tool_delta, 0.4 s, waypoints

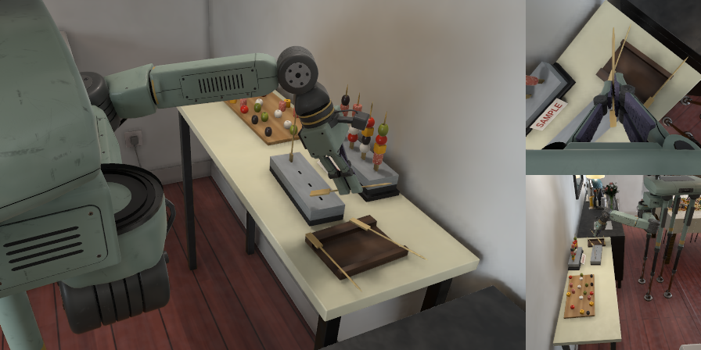R 183 478 751, 47 88 -7, -40 15 -91, 2. Base. Camera 598, 2 53 85, 100 -4 0

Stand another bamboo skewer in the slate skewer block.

R455454463525534476498 B500500500
